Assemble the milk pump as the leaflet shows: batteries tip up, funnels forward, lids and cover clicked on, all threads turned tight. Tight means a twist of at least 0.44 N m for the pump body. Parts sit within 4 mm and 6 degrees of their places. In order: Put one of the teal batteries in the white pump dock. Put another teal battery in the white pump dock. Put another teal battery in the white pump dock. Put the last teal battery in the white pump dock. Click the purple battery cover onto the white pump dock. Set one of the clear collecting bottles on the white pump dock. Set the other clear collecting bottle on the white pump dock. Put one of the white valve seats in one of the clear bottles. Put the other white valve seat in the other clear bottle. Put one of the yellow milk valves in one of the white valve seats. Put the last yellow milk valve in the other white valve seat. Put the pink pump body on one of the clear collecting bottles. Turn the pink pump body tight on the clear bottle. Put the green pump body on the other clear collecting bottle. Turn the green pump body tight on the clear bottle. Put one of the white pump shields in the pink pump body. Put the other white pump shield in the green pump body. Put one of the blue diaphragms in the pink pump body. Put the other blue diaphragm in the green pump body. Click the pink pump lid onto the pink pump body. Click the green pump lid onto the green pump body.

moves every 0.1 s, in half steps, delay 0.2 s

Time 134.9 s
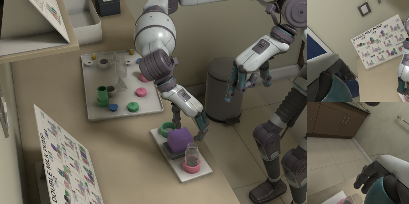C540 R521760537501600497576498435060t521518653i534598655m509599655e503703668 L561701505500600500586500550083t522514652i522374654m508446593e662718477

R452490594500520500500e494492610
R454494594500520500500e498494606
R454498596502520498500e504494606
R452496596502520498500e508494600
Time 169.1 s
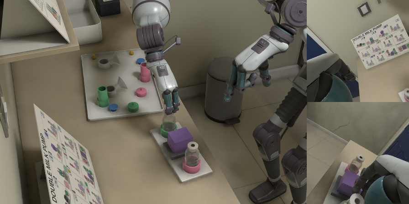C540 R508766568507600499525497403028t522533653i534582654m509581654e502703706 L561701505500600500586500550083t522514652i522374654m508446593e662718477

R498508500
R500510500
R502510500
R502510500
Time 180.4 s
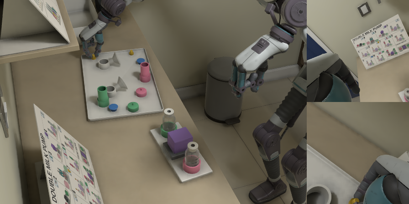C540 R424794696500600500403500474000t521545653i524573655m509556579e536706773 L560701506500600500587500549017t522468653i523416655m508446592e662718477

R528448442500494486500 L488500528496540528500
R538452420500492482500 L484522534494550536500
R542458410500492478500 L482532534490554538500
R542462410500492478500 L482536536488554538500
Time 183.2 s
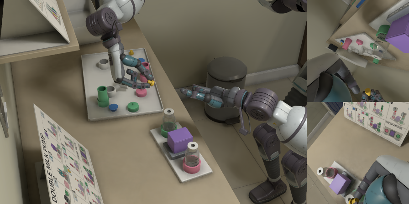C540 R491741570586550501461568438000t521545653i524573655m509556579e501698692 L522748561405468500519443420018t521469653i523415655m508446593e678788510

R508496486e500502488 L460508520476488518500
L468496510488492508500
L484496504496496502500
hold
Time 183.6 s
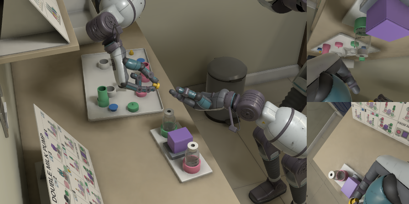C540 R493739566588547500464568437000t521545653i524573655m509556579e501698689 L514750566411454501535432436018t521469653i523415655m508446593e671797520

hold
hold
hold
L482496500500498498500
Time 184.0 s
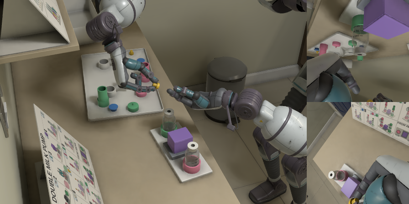C540 R493740566588547500464568437000t521545653i524573655m509556579e501698689 L513750566411454500535432436018t521469653i523415655m508446593e670798521

L464492500502498496500
R500500500 L452486500
L450482502e440506512
L460482500500498498500e450504512
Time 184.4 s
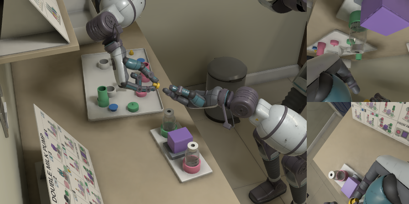C540 R493740566588547500464568437000t521545653i524573655m509556579e501698689 L507748566411455499535432435018t521469653i523415655m508446593e663798522

L474488500e468500508
L490492500500500500500e486498502
L498498500e496500500
hold
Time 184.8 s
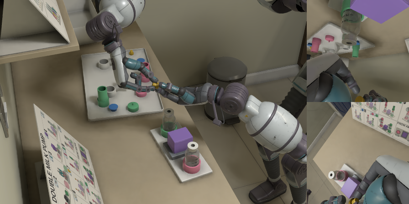C540 R493740566588547500464568437000t521545653i524573655m509556579e501698689 L501745566410456499535432436018t521469653i523415655m508446593e655798524

hold
Lt500498500i500501500
Lt500494500i500505500
Lt500491500i501508500
Lt500495500i501510500
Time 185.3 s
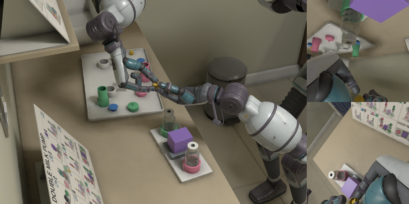C540 R493740566588547500464568437000t521545653i524573655m509556579e501698689 L501745566410456499535432436016t522467653i523416655m508446593e655798524

Lt500496500i501505500
Lt500496500i500501500
Lt500497499i500502499m500500499
Lt500494498i500507498m500500497
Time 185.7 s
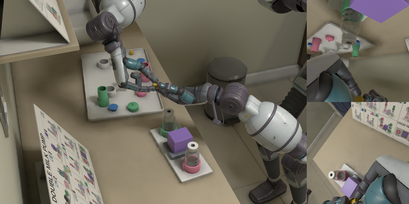C540 R493740566588547500464568437000t521545653i524573655m509556579e501698689 L501745566410456499535432436007t522462654i524423655m508446593e655798524

Lt500492497i501510497m500501496
Lt501492498m500500496
Lt501492498m500500496
Lm500500496
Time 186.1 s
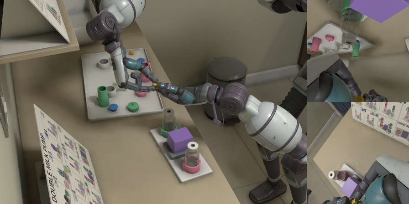C540 R493740566588547500464568437000t521545653i524573655m509556579e501698689 L501745566410456499535432436005t521460653i524424655m508446589e655798524

Lm500500496
Rt501506498i501494498 Lm500500496
Rt500502499i500498499
Rt500499500i500501500 Lm500500496
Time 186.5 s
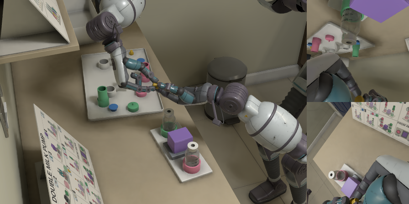C540 R493740566588547500464568437000t521545653i524573655m509556579e501698689 L501745566410456499535432436005t522461653i524424655m508445584e655798524

hold
Rt500499500i500501500 Lm500500497
Rt500499500i500501500 Lm500499498
Rt500497500i499503500
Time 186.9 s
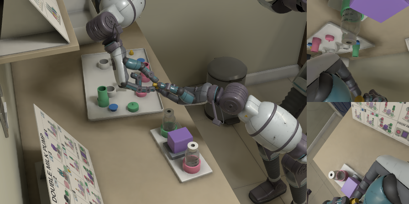C540 R493740566588547500464568437002t521543653i524575655m509556579e501698689 L501745566410456499535432436005t521461653i524424655m509445580e655798524

Rt500493500i499506500m500499503
Ri499505500m500500505
Rm500499510
hold
Rm500501505
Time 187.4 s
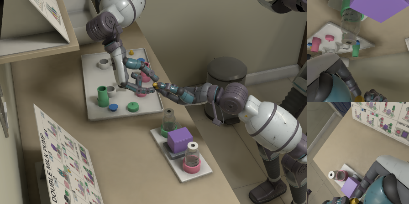C540 R493740566588547500464568437010t521537653i523580655m509555582e501698689 L501745566410456499535432436006t521461653i524424655m509444579e655798524

R496498500m500500503 L504502500
R478490504m500500503 L522510498502500496500
R460484514500500504500m500499504 L540518494508504490500
R456490548502500512500 L546518484522508476500
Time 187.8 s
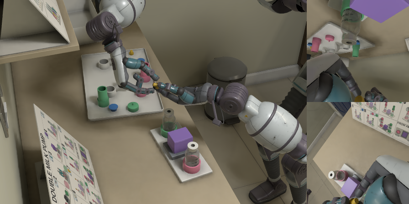C540 R492739566588547500464568437011t521536653i523581655m509555590e501698688 L501746566410456499535432436006t521461653i524424655m509444579e657798524

R462504582504502518500e504480570 L540514472534512462500e526462450
R472514604504504522500e508478596 L530506468540512454500e508456450
R480518608504502524500e514484604 L522504468542510452500e496458456
R486524606504502524500e518490604 L518500466544504452500
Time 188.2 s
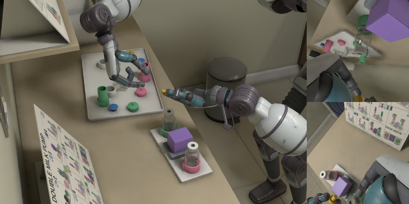C540 R483739578584555500456566439011t521536653i523581655m509554593e502695701 L510750561403476498517440422006t521461653i524424655m509444579e663792515

R488526602504504524500e522494602 L516502464546500452500
R490524604506504524500e528494602 L514500464544498452500
R490524606506502522500e532498598 L512500464544494452500
R490522606504502522500e536500596 L512500464542488450500
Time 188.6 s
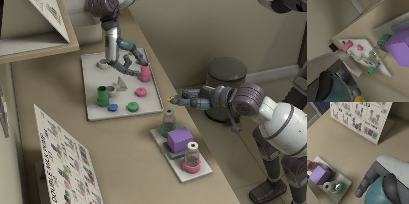C540 R480745601572569499443558442011t521536653i523581655m509554593e507693724 L514752554401512498498467406006t522461653i524424655m509444579e661785508

R492528604504504522500e540504594 L512502466542484450500
R490524604504504524500e544506592 L510500466540482452500
R490524604504504524500e550510592 L510500464538478454500
R492528604504504522500e554514590 L510504466534474452500
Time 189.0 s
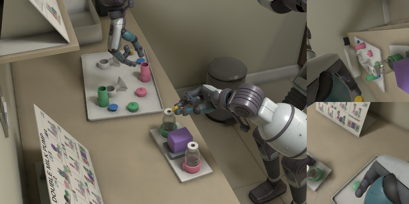C540 R477751624559581500432549445011t521536653i523581655m509554593e516694745 L518754547412547498501498400006t522461653i524424655m509444579e657780504

R492524602502504524500 L508502466532472452500
R492528604502504524500 L508506466530468452500
R490526604502504522500 L508504466528466452500
R490526604504504522500 L508506466524464452500
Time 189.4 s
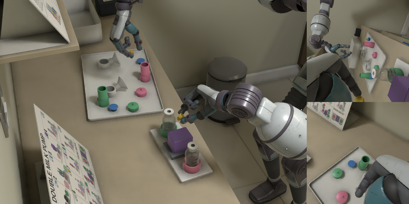C540 R474757647543590500422537449011t521536653i523581655m509554593e529698765 L521756539435576499524520405006t522461653i524424655m509444579e653773500

R492526604504506524500 L508506466520462452500
R492528604502506524500 L506508466516460452500
R492528604500504524500 L506510466512458454500
R492528604502504522500 L506514470508460456500
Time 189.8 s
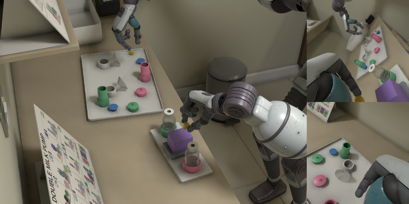C540 R471763670527596500415523453011t521536653i523581655m509554593e546703781 L524758531466594500557520420006t522461653i524424655m509444579e649766496

R492530604502506522500e586520554 L506518474506466462500
R492532598500506522500e584520548 L504526482502478474500
R492534588500504520500e578518540 L502530490500488486500
R496534562500502516500e554512526 L500518496e500502502
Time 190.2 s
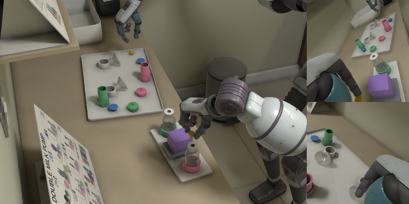C540 R469769693510600500411509456011t521536653i523581655m509554593e564707793 L527762525496600501580504440006t522461653i524424655m509444579e644761494

R498538536500502510500 Le504496500
R498524516 L500502500500500500500
L500502498
hold
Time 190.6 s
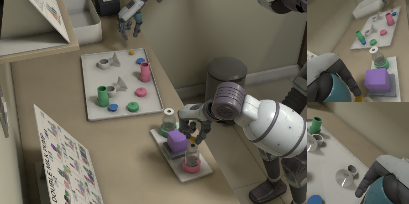C540 R467776705500600500409500458011t521536653i523581655m509554593e572708797 L527765525500600500582500442006t522461653i524424655m509444579e645761494

hold
hold
hold
Rt500499500 L500502500
L500506502
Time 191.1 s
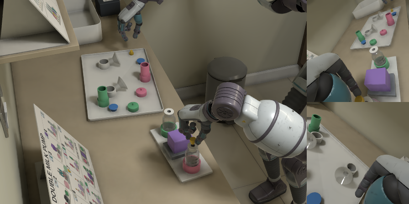C540 R467777705500600500409500458011t521536653i523581655m509554593e572708797 L527765524500600500582500442006t522461653i524424655m509444579e645761494

L500510504500500498500
L500510504
L500508502
L502508500
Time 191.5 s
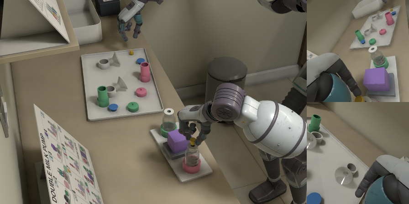C540 R467777705500600500409500458012t521535653i523581655m509554593e572708797 L527767525501600500582500442006t522461653i524424655m509444579e645762494

L500510500
L500510500
L500510500
L500508500
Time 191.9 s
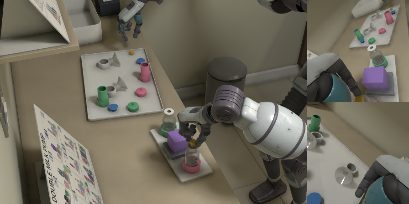C540 R467777705500600500409500458012t521535653i523581655m509554593e572708797 L527769525501600500582500442006t522461653i524424655m509444579e646762495

L500506500
L500504500
hold
hold
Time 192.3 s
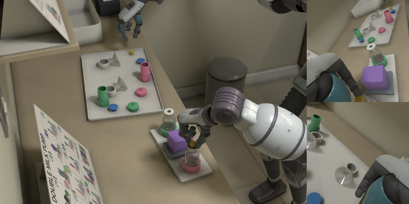C540 R467777705500600500409500458012t521535653i523581655m509554593e572708797 L527770525501600500582500442006t522461653i524424655m509444579e646763495

hold
R500522502
R500548504
R500570504
R500578502
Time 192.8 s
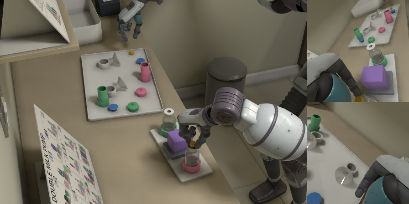C540 R467780705500600500409500458012t521535653i523581655m509554593e572708797 L527770525501600500582500442006t522461653i524424655m509444579e646763495

R500562502
R500536500
R500516500
Re502506500
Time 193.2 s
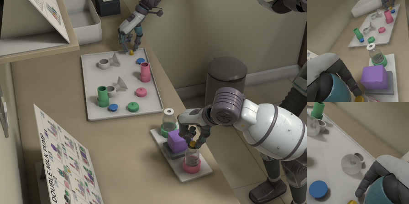C540 R467794705500600500409500458012t521535653i523581655m509554593e569707796 L527770525501600500582499442006t522461653i524424655m509444579e646763495

hold
hold
Rt500501500i500498500 Lt501494498i501507498
Rt501504500i501495500 Lt500498500i500502500
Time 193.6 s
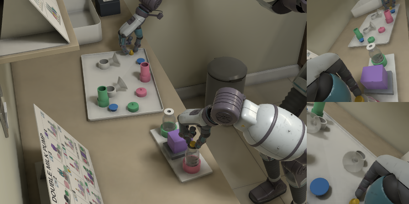C540 R467795705500600500409500458012t521535653i523581655m509554593e569708796 L527770525501600500582500442006t522461653i524424655m509444579e646763495

Lt500501500i500499500
Rt500504500i500495500
Rt500503500i500495500 Lt500501500i500499500
Rt500503500i501495500 Lt500501500i500499500
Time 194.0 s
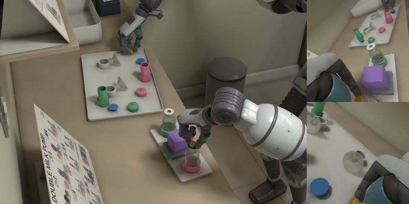C540 R467795705500600500409500458006t521539653i524576655m509554593e569708796 L527770525501600500582500442008t521462653i524423655m509444579e646763495

Rt500503500 Lt500503500i499497500
Rt500503500i500499500 Lt500504500i499496500
Rt500502500i500497499m500500499 Lm500500502
Rt501505499i501493498m500500497 Li499497500m500499505
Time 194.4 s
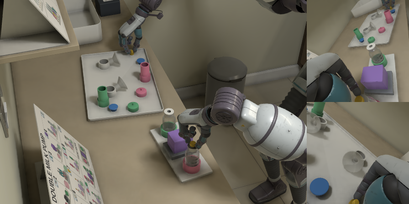C540 R467795705500600500409500458001t521541653i524572655m509554593e569708796 L527770525501600500582500442011t521464653i523421655m509444579e646763495

Rt501507498i502490497m500499496 Lt500501500i500498500m500501508
Rt501508497m500500496 Lm500501505
R500496500t501509497i501491497m500500496 L500496500m500503506
R500474498i501491497m500500496 L500478504500504504500m500500506
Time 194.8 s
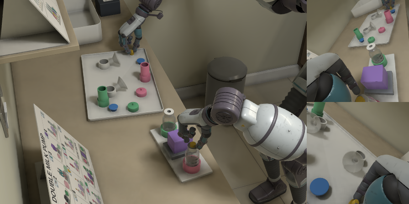C540 R467795705500600500409500458000t521542653i525570655m509553590e569708796 L527770525501600500582500442015t521466653i523417655m509445585e646763495

R502450490500500498500m500500496 L500462508500510512500m500500506
R506438458500498490500m500500496 L502460518498524528500m500500503
R510438426500496482500 L504472528494536540500m500500501
R512446406502496478500m500500496 L504486530492540546500
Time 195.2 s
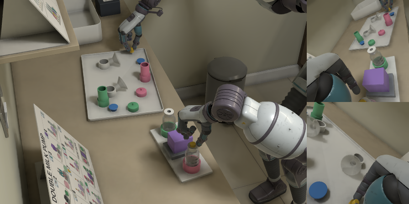C540 R467788704501600500409501458000t521542653i524570655m509554585e568708795 L527765526494600500578505438015t521467653i523417655m509446592e647763494

R514456398500494478500 L502492530488542548500
R514462394500494476500 L500496532484540548500
R514464396500496476500m500501498e414480440 L500496534482538548500
R514466396498494476500e418474438 L500498534478536548500
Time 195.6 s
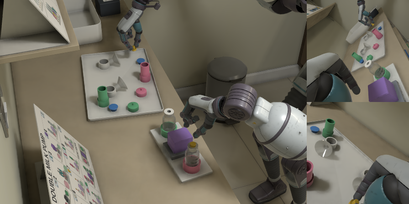C540 R471777683517599500412515454000t521542653i524570655m509554581e552706786 L526761533460592499551521417015t521467653i523417655m509446592e655770497

R516466396498494476500e422472432 L500498532474534548500
R516470396498496476500 L500504534472532546500
R514466396498496478500 L498498532470530548500
R514470396498494476500 L500500532466526548500
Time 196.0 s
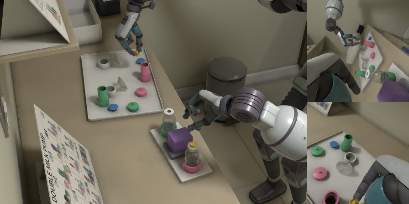C540 R475770661534594500418530451000t521542653i524570655m509555579e535700771 L525760541430572499519518404015t521467653i523417655m509446592e661777501

R516468396498494476500e436478418 L498500532464522548500
R516468396496496476500e442476416 L498500532462518548500
R514468396496496478500 L498502532460516548500
R516470396496496478500 L496500532458512548500
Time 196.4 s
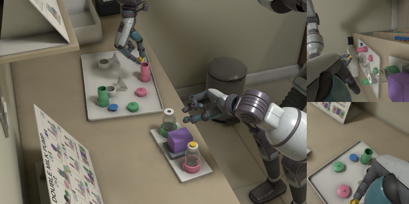C540 R480762638550586501427543447000t521542653i524570655m509555579e521696753 L523758548409542500498495400015t521467653i523417655m509446592e667783506

R516472396496496476500 L494504534458508546500
R514468396496496476500e458494408 L494502534458504548500
R516470396496496476500e462488404 L494502532458500548500
R516468396496498478500 L494500532458496548500e524538540
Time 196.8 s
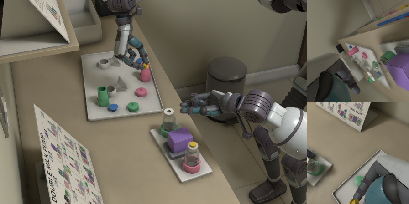C540 R484755615565576500437554444000t521542653i524570655m509555579e510695733 L522757555400508500498463407015t521467653i523417655m509446592e672789511

R516468396496498478500 L492498532458492548500e518540546
R518470396494498476500 L486498532460490546500e510542552
R516474398494498476500 L480496530464488542500
R514472400496498478500 L472490522476490530500
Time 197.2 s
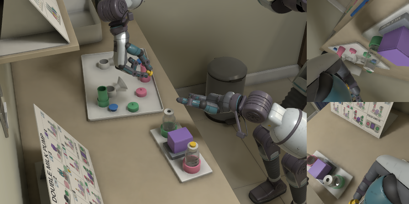C540 R488748592577564500449562441000t521542653i524570655m509555579e504694712 L520755562404472500518438423015t521467653i523417655m509446592e676797520

R516476406496498480500 L468486512488492516500e470512516
R514478422496498484500 L478490504494496506500e476500500
R510484444496500488500
R506490472498500492500
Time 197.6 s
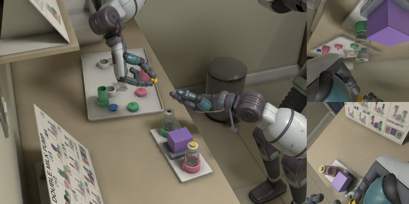C540 R492741571586550500461568438000t521542653i524570655m509555579e501697692 L514752566411454500536432436015t521467653i523417655m509446592e672801525

Rt502509498m500501499
R500500502
hold
L498500498t500502500i499499500
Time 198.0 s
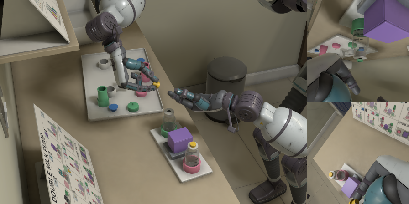C540 R493740566589546500464569437000t521542653i524570655m509556579e501698688 L514752566411454500536432436015t521467653i523417655m509446592e672801525

L488492500502500500500i499498500
L478484502502498498500t500502500
L470480504502496496500i500499500
L464478504
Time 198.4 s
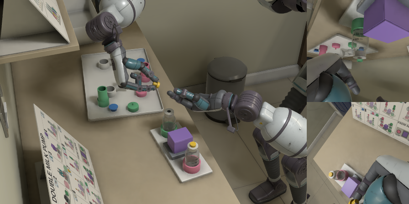C540 R493739565589546500464569437000t521542653i524570655m509556578e501698688 L512751566411454500536432436017t521468653i523415655m509446592e668801526

L462478502e448504514
L462480500e452502512
L472486500e464498506
L482490500e476496502
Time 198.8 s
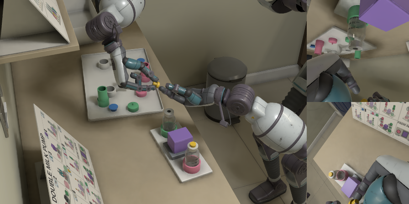C540 R493740566589546500464569437000t521542653i524570655m509556578e501698688 L505746567411455498535432436018t521469653i523415655m509446592e658802529

L492496500e490498500
Le496498500
hold
hold
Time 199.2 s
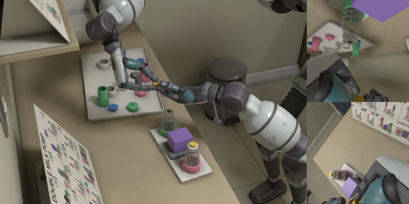C540 R493740566589546500464569437000t521542653i524570655m509556578e501697688 L501745566411455498535432436018t521469653i523415655m509446592e655802529

L498500500t500497500i500504500
Lt501493500i501508500
Lt501490500i501506500
Lt500496500i501506500
Lt500497500i501505500
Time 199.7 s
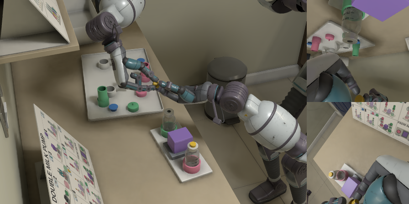C540 R493740566589546500464569437000t521542653i524570655m509556578e501697688 L501745566411455498535432436011t521465653i523420655m509446592e654802529

Lt500500499i500503499
Lt500495498i500505498m500500498
Lt501491497i501508497m500501496
hold
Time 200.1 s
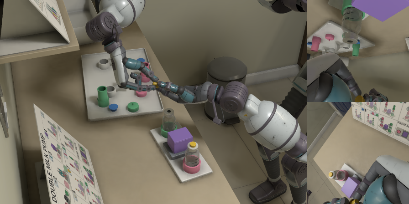C540 R493740566589546500464569437000t522542653i524570655m509556578e501697688 L501745566411455498535432436007t522462653i524423655m509446592e654802529

Lm500500496
Lm500500496
Lm500500496
Lm500500496
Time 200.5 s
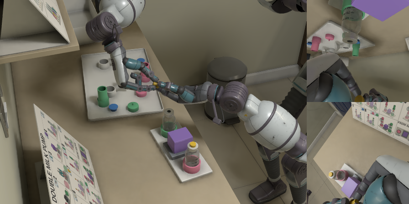C540 R493740566589546500464569437000t522542653i524570655m509556578e501697688 L501745566411455498535432436005t522460652i524424655m509446588e654802529

hold
Lm500500496
hold
Rt502507498i501494498
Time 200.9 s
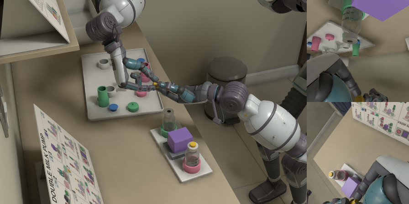C540 R493740566589546500464569437000t522542653i524570655m509556578e501697688 L501745566411455498535432436005t522460652i524424655m509446583e654802529

Rt500502499i500498499 Lm500499498
Rt500499500i500501500
hold
Rt500499500i500501500 Lm500499499
